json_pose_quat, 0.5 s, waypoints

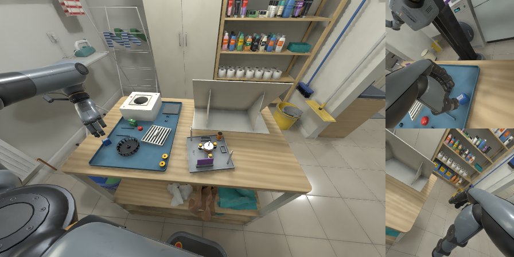R 380 -419 372, 1 0 -100, 100 1 1, 96, tips 17 -13 122, 29 106 123, 6 107 125, -18 107 121. L 405 531 95, 1 -1 -100, 53 84 0, 26, tips 17 -26 124, 25 -68 125, 6 -68 125, -13 -41 67. Base. Head 15 45. Camera 128 20 512, 68 18 -71, 25 -97 0
{"right": {"position": [0.380, -0.419, 0.372], "rotation": [0.003, 0.705, 0.709, 0.003], "gripper": 0.096, "thumb": [0.017, -0.013, 0.122], "index": [0.029, 0.106, 0.123], "middle": [0.006, 0.107, 0.125], "ring": [-0.018, 0.107, 0.121]}, "left": {"position": [0.405, 0.531, 0.095], "rotation": [0.004, 0.279, 0.960, -0.002], "gripper": 0.026, "thumb": [0.017, -0.026, 0.124], "index": [0.025, -0.068, 0.125], "middle": [0.006, -0.068, 0.125], "ring": [-0.013, -0.041, 0.067]}, "base": [0.000, 0.000, 0.000], "head": [0.254, 0.790]}

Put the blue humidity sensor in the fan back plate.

{"right": {"index": [0.029, 0.106, 0.124]}, "left": {"position": [0.404, 0.526, 0.036], "rotation": [0.003, 0.283, 0.959, -0.002], "index": [0.026, -0.068, 0.125], "ring": [-0.013, -0.041, 0.066]}}
